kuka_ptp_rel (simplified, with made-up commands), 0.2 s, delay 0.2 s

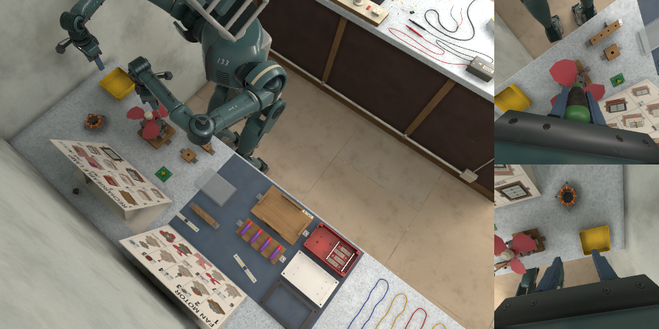R joints 132 53 -119 90 -66 95 22, 471 -323 295, 1 0 -100, 18 -98 0, 56. L joints 100 6 -80 92 100 -101 -127, 386 -51 248, 0 0 -100, 57 82 0, 29. Torso joints 365. Base. Camera 599 780 1422, -25 -31 -92, -77 64 0

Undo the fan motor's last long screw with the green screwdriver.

R: PTP_REL {A1 0.05, A2 -0.01, A3 0.02, A4 0.01, A5 0.02, A6 0.05, A7 0.03}
L: PTP_REL {A1 0.78, A2 0.14, A3 -0.78, A4 0.03, A5 0.73, A6 0.85, A7 25.55}
L: GRIP(1.0)
